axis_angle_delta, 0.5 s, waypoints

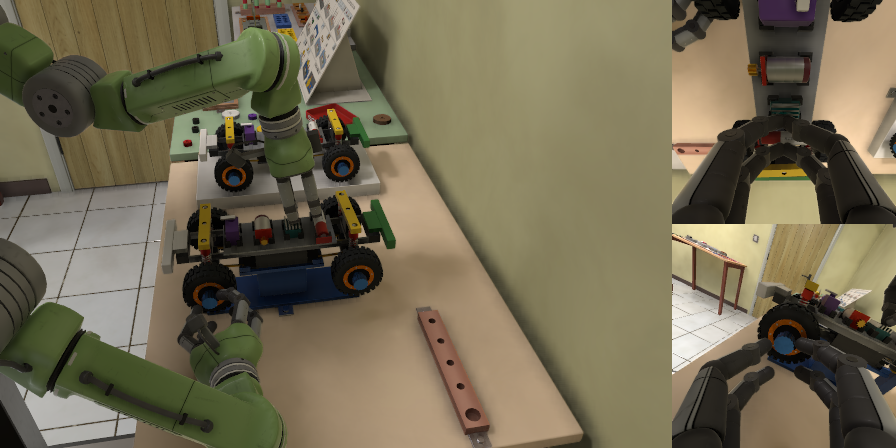R 358 -44 75, -16 97 -18, 89 22 40, 25, tips 19 -21 147, 18 21 147, -18 20 147, -18 -20 147. L 507 71 165, 17 1 -98, 1 100 1, 0, tips 18 3 145, 18 -6 145, -18 -5 145, -18 4 146. Base. Camera 431 -670 670, 14 80 -58, 99 -17 0

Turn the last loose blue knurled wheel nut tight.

right position: 1.0 0.3 1.5; rotation: 0.14 -0.98 0.12 62.6; gripper: 2.4; thumb: 0.0 0.2 0.0; index: 0.0 -0.2 0.0; middle: 0.0 -0.1 0.0; ring: 0.0 0.1 0.0
left position: -0.2 0.1 -1.1; rotation: 0.56 -0.05 0.83 0.3; thumb: 0.0 -3.0 -2.0; index: 0.0 4.2 -3.2; middle: 0.0 4.0 -3.2; ring: 0.0 -4.0 -3.3
base: 0.0 0.0 0.0
